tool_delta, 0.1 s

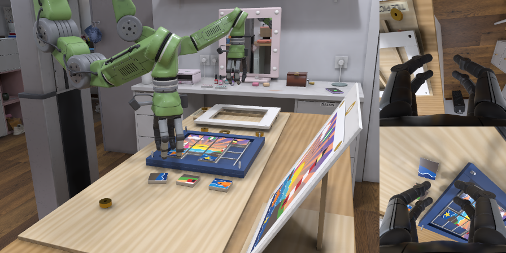R -62 324 888, 0 100 0, -27 0 96, 44, tips 18 -30 147, 18 30 147, -18 30 147, -18 -30 146. L 196 276 1596, 0 100 0, 45 0 89, 39, tips 18 27 147, 18 -28 146, -18 -28 146, -18 28 147. Base. Camera 400, -1 29 96, 100 3 0

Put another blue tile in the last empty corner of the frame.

R531472512501501527501t500500500i500501500m500501500r500500500 L500500500t500501500i500500500m500500500r500500500 B500500500
